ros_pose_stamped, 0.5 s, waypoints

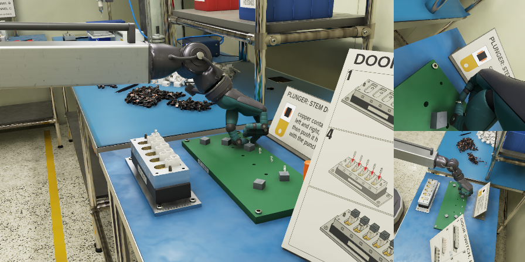R 908 -44 11, 0 -34 -94, 100 0 0, 0, tips 18 38 104, 19 57 104, 7 37 87, -9 31 78, -19 32 70. Base. Camera 504 -839 368, 31 89 -34, 94 -34 -4
pose: {position: {x: 0.9079, y: -0.0442, z: 0.0112}, orientation: {x: 0.695, y: 0.698, z: -0.124, w: 0.121}}
gripper: {position: 0.0000}
thumb: {thumb_x: 0.0176, thumb_y: 0.0382, thumb_z: 0.1041}
index: {index_x: 0.0190, index_y: 0.0573, index_z: 0.1035}
middle: {middle_x: 0.0066, middle_y: 0.0366, middle_z: 0.0868}
ring: {ring_x: -0.0088, ring_y: 0.0311, ring_z: 0.0781}
little: {little_x: -0.0186, little_y: 0.0323, little_z: 0.0703}
base: {forward: 0.0000, left: 0.0000, turn_left: 0.000}

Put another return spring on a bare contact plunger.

pose: {position: {x: 0.9082, y: -0.0436, z: 0.0208}, orientation: {x: 0.695, y: 0.698, z: -0.124, w: 0.121}}
thumb: {thumb_x: 0.0175, thumb_y: 0.0407, thumb_z: 0.1025}
index: {index_x: 0.0190, index_y: 0.0543, index_z: 0.1025}
middle: {middle_x: 0.0067, middle_y: 0.0338, middle_z: 0.0796}
ring: {ring_x: -0.0087, ring_y: 0.0294, ring_z: 0.0715}
little: {little_x: -0.0170, little_y: 0.0314, little_z: 0.0645}
base: {forward: 0.0002, left: 0.0000, turn_left: 0.000}
